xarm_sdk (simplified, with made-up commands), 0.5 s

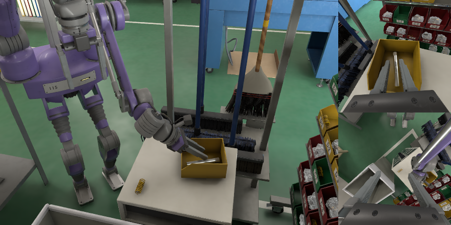R 524 -28 375, 0 0 -100, 0 100 0, 80. L 664 269 56, 26 68 -68, 93 -36 -1, 26. Camera 1203 -167 751, -69 40 -60, 51 86 -2
right.set_servo_cartesian([524.4, -27.6, 375.4, -180.0, 0.0, -179.9])
right.set_gripper_position(850)
left.set_servo_cartesian([663.9, 269.3, 56.1, -179.4, -46.8, 68.7])
left.set_gripper_position(278)

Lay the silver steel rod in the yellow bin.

right.set_servo_cartesian([524.3, -27.6, 375.5, -180.0, 0.0, -180.0])
left.set_servo_cartesian([633.1, 284.7, 153.5, -179.2, -47.1, 68.6])
left.set_gripper_position(850)
